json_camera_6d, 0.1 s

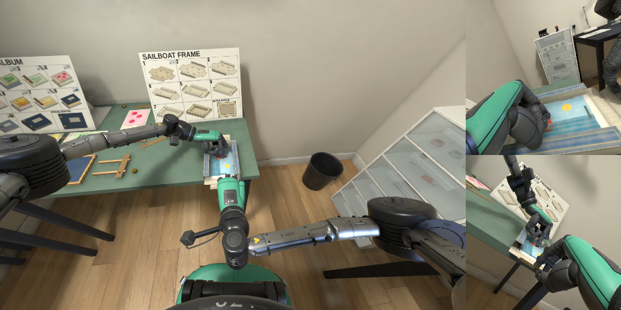R -26 108 517, -5 11 99, -7 -99 10, 0, tips 16 39 123, 26 50 125, 4 52 124, -12 51 121, -28 51 109. L -41 2 617, 43 74 51, -89 45 9, 0, tips 21 -44 80, 18 -46 124, 6 -44 74, -10 -40 66, -22 -39 60. Base. Head 1 41. Camera 490, 0 -63 -77
{"right": {"position": [-0.026, 0.108, 0.517], "rotation": [-0.996, 0.064, -0.060, -0.070, -0.992, 0.102], "gripper": 0.000, "thumb": [0.016, 0.039, 0.123], "index": [0.026, 0.050, 0.125], "middle": [0.004, 0.052, 0.124], "ring": [-0.012, 0.051, 0.121], "little": [-0.028, 0.051, 0.109]}, "left": {"position": [-0.041, 0.002, 0.617], "rotation": [0.163, 0.492, -0.855, -0.887, 0.453, 0.092], "gripper": 0.000, "thumb": [0.021, -0.044, 0.080], "index": [0.018, -0.046, 0.124], "middle": [0.006, -0.044, 0.074], "ring": [-0.010, -0.040, 0.066], "little": [-0.022, -0.039, 0.060]}, "base": [0.000, 0.000, 0.000], "head": [0.013, 0.716]}

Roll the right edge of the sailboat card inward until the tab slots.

{"right": {"position": [-0.027, 0.102, 0.519], "rotation": [-0.996, 0.071, -0.062, -0.088, -0.933, 0.349], "gripper": 0.000, "thumb": [0.019, 0.064, 0.111], "index": [0.019, 0.035, 0.117], "middle": [0.004, 0.048, 0.122], "ring": [-0.011, 0.044, 0.119], "little": [-0.028, 0.052, 0.109]}, "left": {"position": [-0.041, 0.007, 0.623], "rotation": [0.167, 0.492, -0.855, -0.889, 0.450, 0.085], "gripper": 0.000, "thumb": [0.021, -0.045, 0.080], "index": [0.016, -0.056, 0.127], "middle": [0.006, -0.044, 0.075], "ring": [-0.010, -0.040, 0.066], "little": [-0.023, -0.039, 0.059]}, "base": [0.000, 0.000, 0.000], "head": [0.015, 0.716]}
